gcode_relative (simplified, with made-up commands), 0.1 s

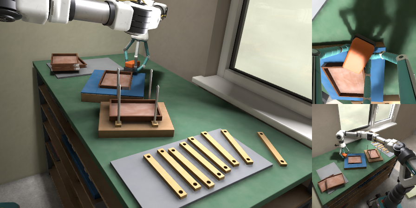R 514 -587 861, -12 13 -98, -68 -73 -1, 36, tips 0 -42 199, 5 14 194, -4 15 194. Base. Camera -721 -491 1290, 88 -16 -44, -13 -99 8

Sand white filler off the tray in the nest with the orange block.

G91 G1 X9.4 Y0.4 Z1.4 A0.0 B0.0 C0.0 S20.8
M100 (base) 0.2 -0.2 0.1
